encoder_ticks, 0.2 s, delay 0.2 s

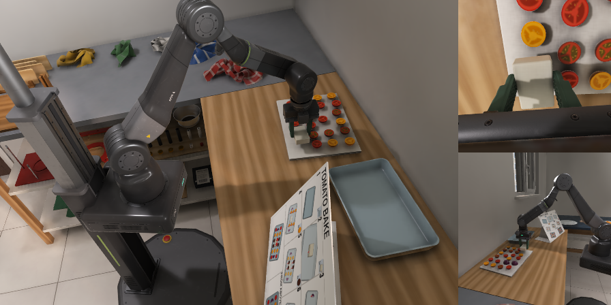R joints -31 50 75 0 55 -70, 578 232 71, 0 0 -100, 98 19 0, 47. Torso joints 531. Base. Camera 540 -705 938, -17 69 -71, 99 11 -13
1698,2619,2903,2048,2671,1247,47,531,0,0,2048

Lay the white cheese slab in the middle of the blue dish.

1779,2626,2842,2046,2726,1161,44,531,0,0,2048
